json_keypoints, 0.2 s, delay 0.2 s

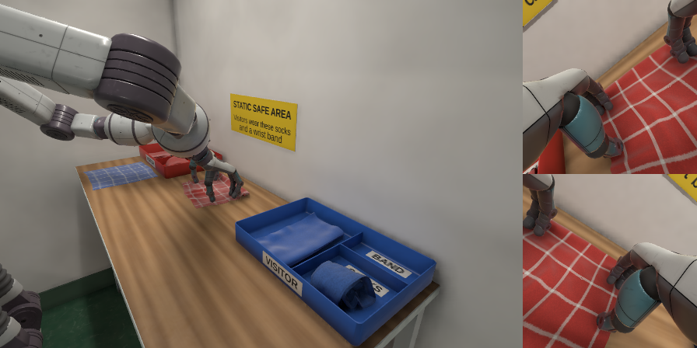R 721 -107 20, 0 0 -100, 100 -7 0, 59, tips 21 18 153, 30 97 154, 6 98 154. L 745 87 20, 0 0 -100, -99 16 0, 59, tips 21 -18 154, 30 -98 155, 6 -98 154. Base. Camera 262 -967 477, 56 75 -36, 80 -59 1
{"right": {"points": [720.5, -106.6, 140.3, 681.3, -104.4, 20.2, 760.2, -109.6, 20.4], "thumb": [21.1, 18.0, 153.3], "index": [29.9, 97.3, 153.8], "middle": [6.4, 97.6, 154.5]}, "left": {"points": [745.0, 87.0, 140.4, 706.2, 93.7, 20.4, 784.3, 81.1, 20.5], "thumb": [21.3, -18.4, 153.6], "index": [29.6, -97.9, 154.6], "middle": [5.7, -97.9, 154.5]}, "base": [0.0, 0.0, 0.000]}

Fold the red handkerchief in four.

{"right": {"points": [720.4, -106.5, 137.4, 683.5, -104.5, 17.2, 758.2, -109.4, 17.5], "thumb": [21.6, 21.4, 153.2], "index": [29.9, 94.9, 154.8], "middle": [5.5, 94.3, 154.4]}, "left": {"points": [744.9, 87.1, 137.0, 708.5, 93.3, 16.9, 781.9, 81.4, 17.0], "thumb": [21.3, -21.7, 153.5], "index": [29.5, -94.5, 154.6], "middle": [5.7, -94.4, 154.7]}, "base": [0.0, -0.1, 0.000]}
